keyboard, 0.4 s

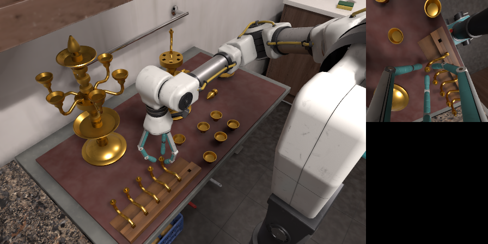R -66 704 547, 0 100 -1, -18 -1 -98, 31, tips 0 -22 199, 19 11 199, -19 11 200. Base. Camera 791, 0 70 71, 100 -1 0

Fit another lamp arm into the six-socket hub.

> f6
